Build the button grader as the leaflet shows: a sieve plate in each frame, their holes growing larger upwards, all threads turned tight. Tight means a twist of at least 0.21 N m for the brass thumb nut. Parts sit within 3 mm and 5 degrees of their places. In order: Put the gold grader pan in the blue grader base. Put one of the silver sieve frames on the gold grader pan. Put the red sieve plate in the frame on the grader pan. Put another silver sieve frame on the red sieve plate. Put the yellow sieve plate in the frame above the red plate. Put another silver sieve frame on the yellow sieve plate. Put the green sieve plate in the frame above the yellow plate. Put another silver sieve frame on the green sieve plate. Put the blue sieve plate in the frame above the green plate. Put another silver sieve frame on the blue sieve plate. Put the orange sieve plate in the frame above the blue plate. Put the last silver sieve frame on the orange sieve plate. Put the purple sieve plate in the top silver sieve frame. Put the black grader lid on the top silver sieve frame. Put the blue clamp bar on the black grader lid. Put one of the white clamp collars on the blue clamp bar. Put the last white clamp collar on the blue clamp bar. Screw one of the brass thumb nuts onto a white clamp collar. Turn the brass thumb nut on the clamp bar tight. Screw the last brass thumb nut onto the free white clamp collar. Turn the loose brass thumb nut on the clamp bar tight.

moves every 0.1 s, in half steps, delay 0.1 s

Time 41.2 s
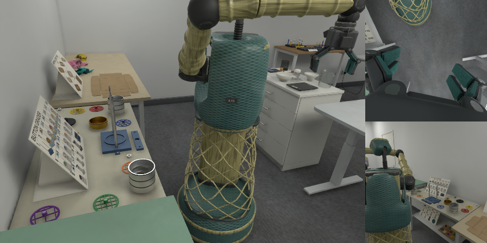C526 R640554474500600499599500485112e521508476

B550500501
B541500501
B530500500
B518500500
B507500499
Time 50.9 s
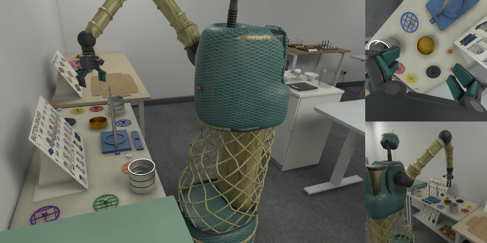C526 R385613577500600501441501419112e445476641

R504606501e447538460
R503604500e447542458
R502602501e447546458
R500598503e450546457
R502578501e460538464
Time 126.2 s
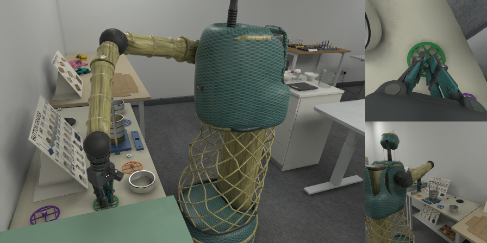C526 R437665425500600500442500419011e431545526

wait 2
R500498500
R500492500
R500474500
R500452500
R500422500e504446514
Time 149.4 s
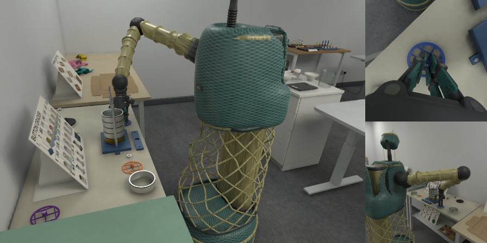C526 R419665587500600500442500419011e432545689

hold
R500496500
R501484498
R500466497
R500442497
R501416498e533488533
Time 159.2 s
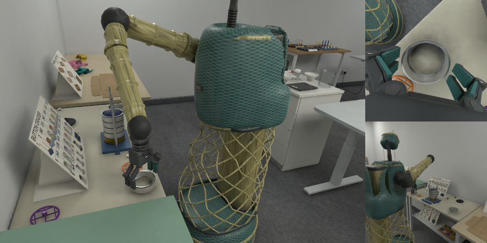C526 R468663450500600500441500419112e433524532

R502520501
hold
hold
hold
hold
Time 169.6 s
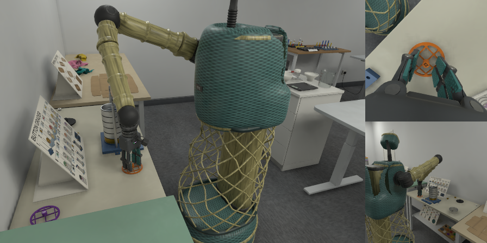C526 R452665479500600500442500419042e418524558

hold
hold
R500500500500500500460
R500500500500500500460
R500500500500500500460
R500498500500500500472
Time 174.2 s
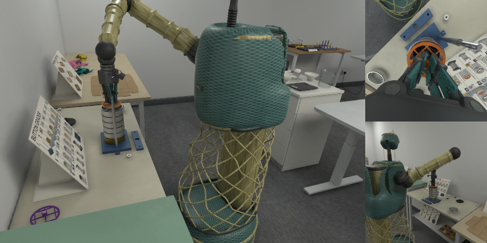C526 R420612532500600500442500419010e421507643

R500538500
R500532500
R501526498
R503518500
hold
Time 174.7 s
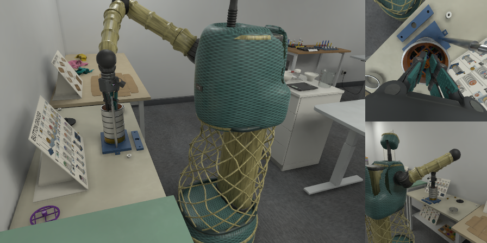C526 R420621532500600500442500419010e418510640

R500502500
R500500500
hold
R500500500500500500510
R500500500500500500506
hold
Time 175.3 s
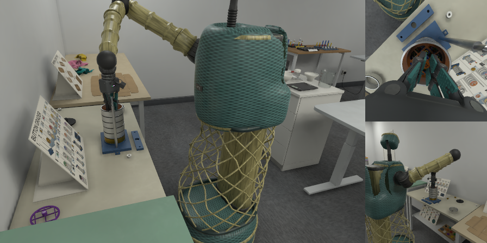C526 R420622532500600500442500419015e418511640

hold
hold
hold
R501476498500500500525
R501450498
R501420498
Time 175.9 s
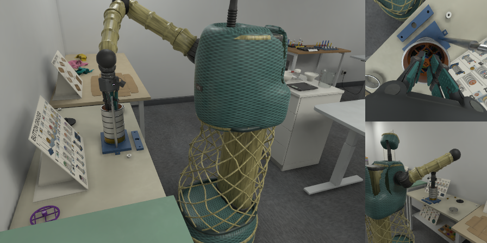C526 R420617532500600500442500419030e420509641

R501402498
R498392499
R499392502
R495402522
R490422546
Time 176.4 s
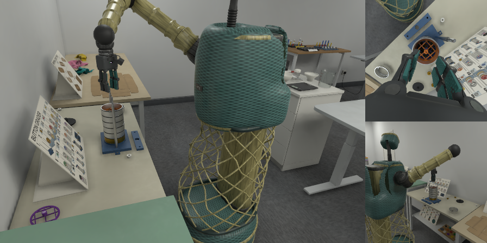C526 R420590534500600500442500419042e428500650

R484462575
R480502595
R479526603
R480534601
R481540599
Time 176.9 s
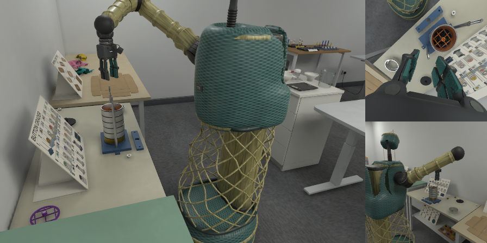C526 R415588555500600500442500419042e434507669

R480540598
R478540600
R480540601
R480542601
R480542598
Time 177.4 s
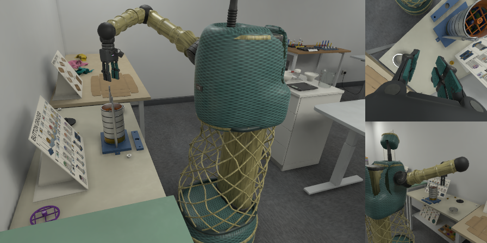C526 R409598582500600499442500419042e443526694

R480546595
R481548594
R482556592502500501500
R482562589
R483568582
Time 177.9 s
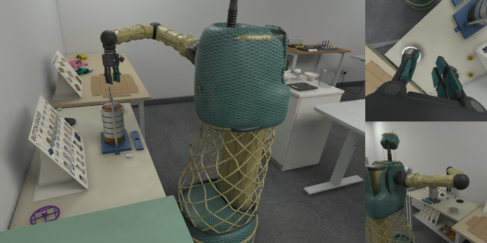C526 R404611608500600499442499419042e457554714

R482576577
R486584566
R489592556
R494598542
R497598529
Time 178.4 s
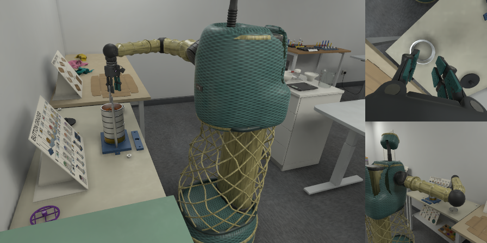C526 R399636627500600500441500419042e472581723

R498580514
R500556506
R500526500
hold
hold
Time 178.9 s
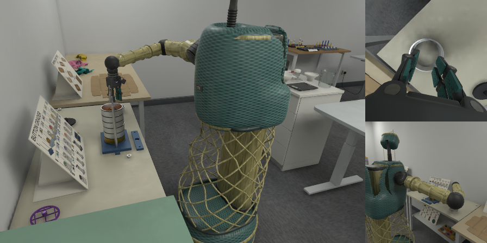C526 R399648629500600500441500419042e473583723

hold
R501510498500500500540
R501520498500500500540
R501524498500500500540
R501522498500500500540
R501522498500500500534
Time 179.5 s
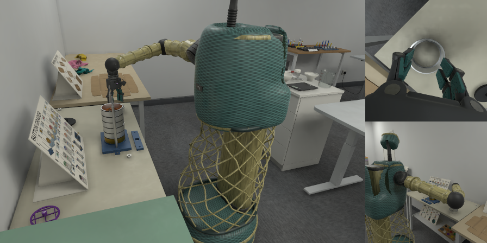C526 R399652629500600500441500419077e473582723

R501522498
R501522498
R500524500
R500528500
R501530498
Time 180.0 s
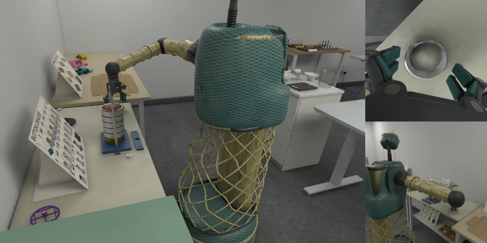C526 R399658629500600500441500419111e471580722

R501532498
R500528500
R500518500
hold
hold
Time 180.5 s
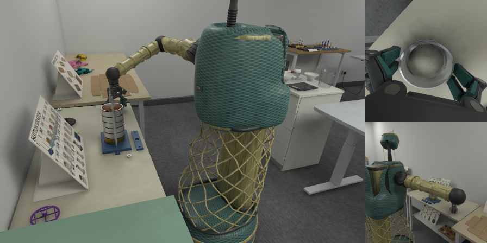C526 R399666629500600500441500419111e469576721

hold
hold
R501500498500500500460
R501500498500500500460
R501498498500500500460
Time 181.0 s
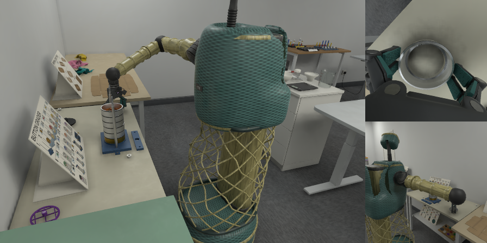C526 R399666629500600500441500419103e469576721

R500498500500500500490
R500498500500500500490
R501496498500500500490
R501490498
R501472498
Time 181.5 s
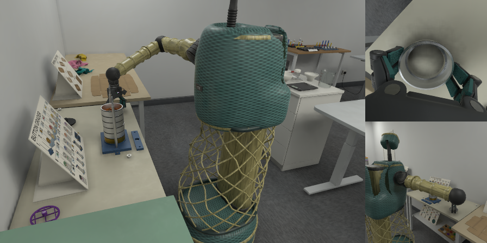C526 R399665629500600500441500419102e469577722

R501450498
R501422498
R498396499
R500386497
R500384497
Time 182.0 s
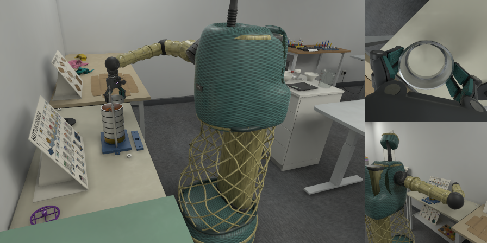C526 R399647629500600499441499419102e474583723

R498384499
R498384499
R500384497
R500384497
R500384497
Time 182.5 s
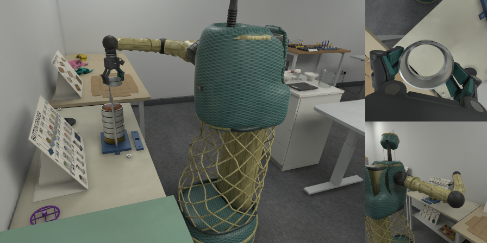C526 R399616629500600500441499419102e472581723

R500384497
R498384499
R500386494
R506402471
R514422444
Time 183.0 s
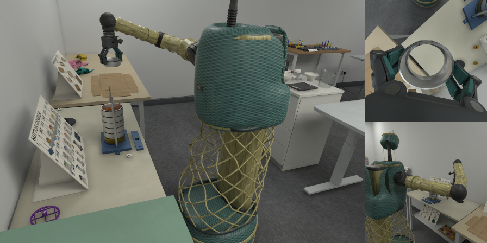C526 R399584627500600499441500419102e465566720

R520454415
R524480394e456410460
R525496387e454412453
R526502386e453416447
R525502387
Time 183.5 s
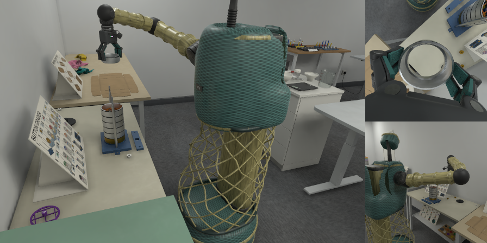C526 R405578600500600501441501419102e453541708

R523502389
R525504387
R526502386
R525502387e458416410
R525502387
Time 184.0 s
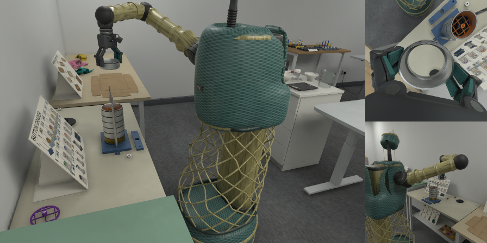C526 R411579573500600501442501419102e443522692

R525502387
R525504387
R523506389
R522514393
R518542413
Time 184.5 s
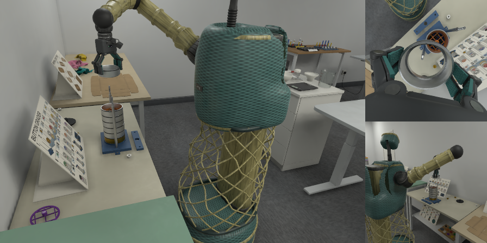C526 R418580543500600501442500419102e432504664

R512574439
R505596470
R501604493
R500586500
R502560501
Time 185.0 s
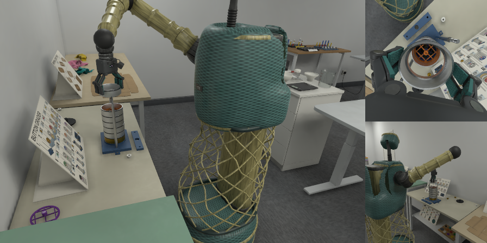C526 R420603532500600500442500419102e423506646

R502530501
R500508500502500501500
R500498500
hold
hold
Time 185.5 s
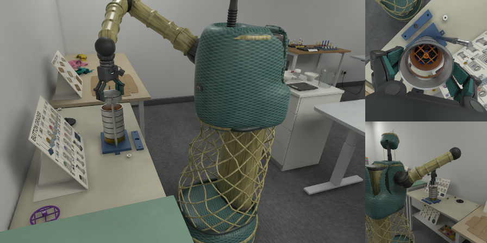C526 R420607532500600500442500419102e422507645

R500518500
R501536498
R501542498
R501534498
R503522500
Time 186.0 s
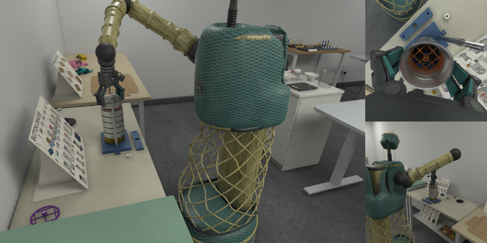C526 R420615532500600500442500419102e419510642

R503516500
hold
hold
R500500500
hold
R500500500500500500510
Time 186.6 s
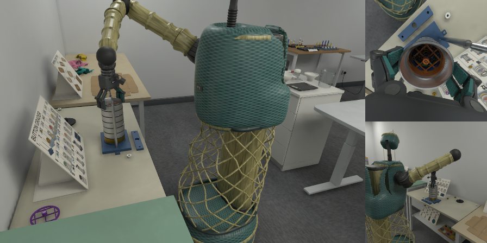C526 R420617532500600500442500419102e419511642

hold
hold
hold
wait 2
R501476498
R501448498
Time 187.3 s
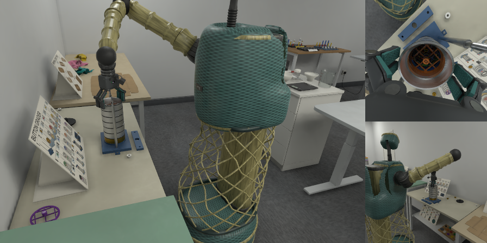C526 R420617532500600500442500419112e419511642

R499420489
R495406475
R487408450
R483420428
R480442409500502500500
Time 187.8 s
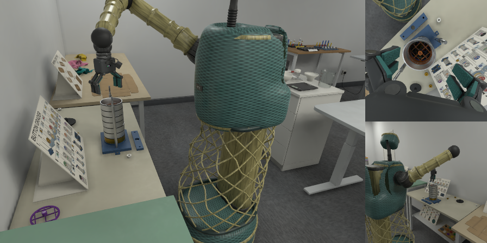C526 R418593523500600500442500419112e423501638

R476462401500504500500
R474478394500504500500
R474492391500504500500
R475500390499504502500
R475508390499506502500
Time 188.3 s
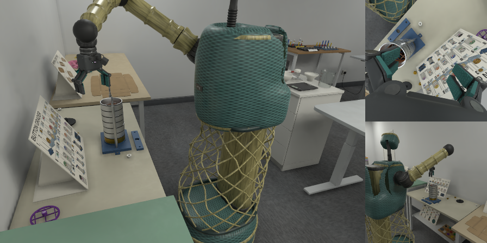C526 R411587495501600501439501421112e420498610

R474512391499506502500
R474514391499506502500
R474516391499506502500
R474516391499506502500
R474514391497506503500
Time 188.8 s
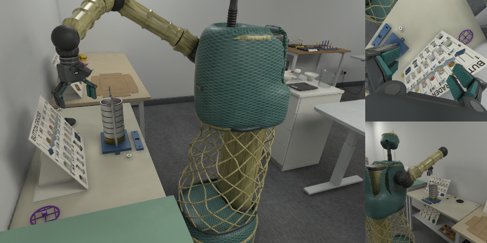C526 R404591466501600501435502424112e419505581

R474516391497506503500
R474518391499506502500
R474522394499506502500
R474528394497506503500
R474534397497506503500
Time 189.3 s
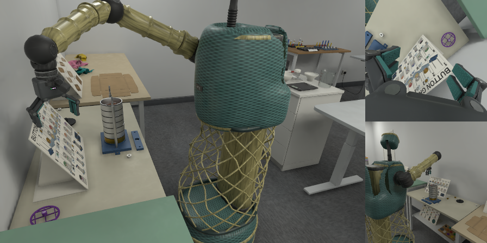C526 R399595440501600501431501428112e422514558

R475544400
R476554404499504502500
R479568414
R481580424499500504500
R485594443
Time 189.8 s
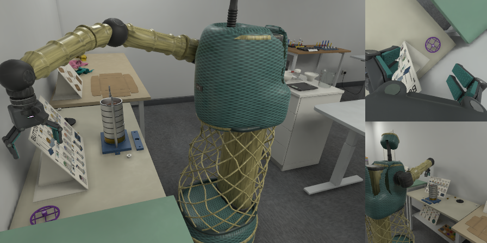C526 R393609415502600501428502430112e431535529

R490604460e531580448
R493610481e516568469
R497612495
R496612502
R499608502
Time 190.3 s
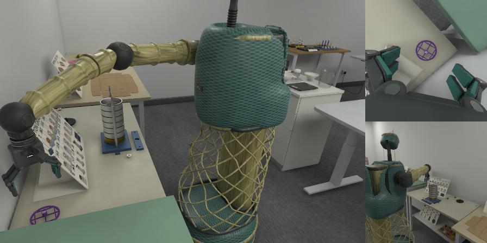C526 R391637407501600501429501430112e438556516

R500584500
R500556500
R499526502
R499508502
hold
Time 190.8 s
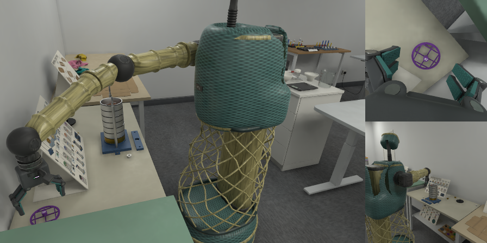C526 R391653407500600500429500430112e439569514

hold
R499516502500500500460
R496532505500500500460
R495546503500500500460
R496544502500500500460
R500540500500500500468
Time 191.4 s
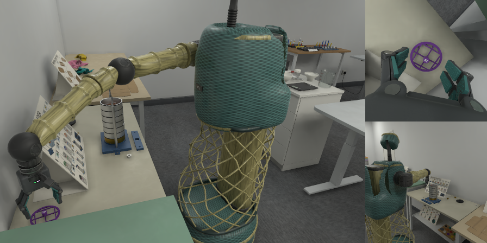C526 R390659408500600500429500430073e440573513

R500526500
R502514501
R499504502
hold
hold
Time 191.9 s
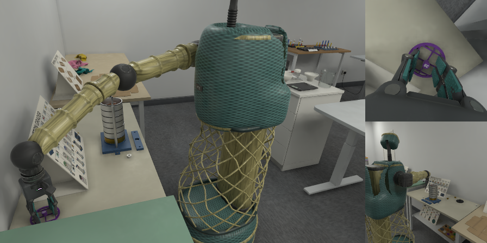C526 R390666408500600500429500430042e441578512

R501498498500500500460
R500498500500500500460
R500500500500500500463
hold
hold
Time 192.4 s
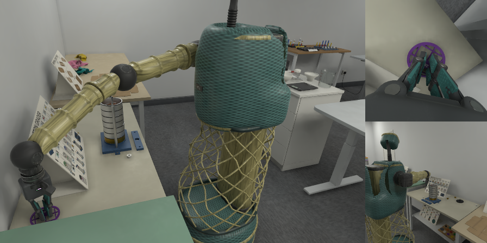C526 R390666408500600500429500430011e441578512

R502498501
R502492501
R500472500
R500450500
R500420500
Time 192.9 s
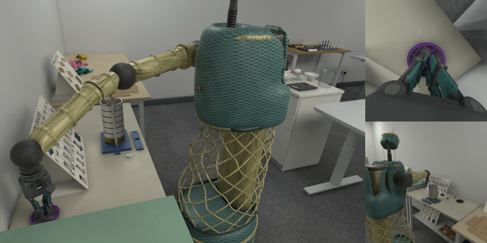C526 R390663408500600500429500430010e440576513

R500396500e488424514
R500384500
R500384500
R500384500
R500386500
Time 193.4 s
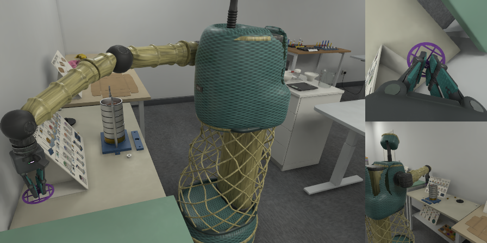C526 R390634408500600500429500430010e437554517

R500384500
R500384500
R499386502
R502390507
R510402535e484416547
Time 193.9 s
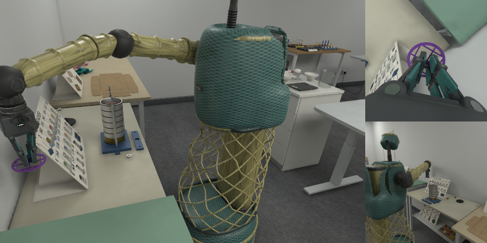C526 R390606408500600500429500430010e439543518

R515420565
R520448593498498499500
R526474609
R528490613500496497500
R531496612503496497500
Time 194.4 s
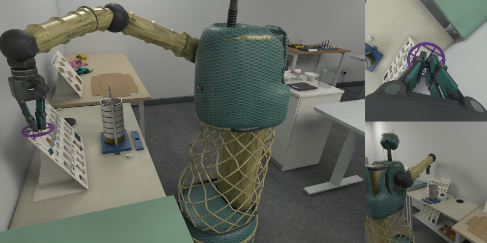C526 R395588429499600499429498429010e427516548

R531498612503494497500e472450613
R528498613
R527496617501496498500
R527498617501494498500
R529498614503494497500
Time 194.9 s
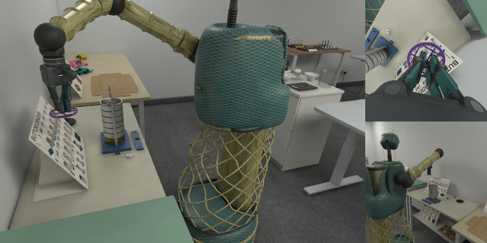C526 R401586456499600499433499426010e422505573

R529498611503494497500
R529498611501494498500
R529498611501494498500
R529498614501494498500e505484609
R529500614501494498500e509488610
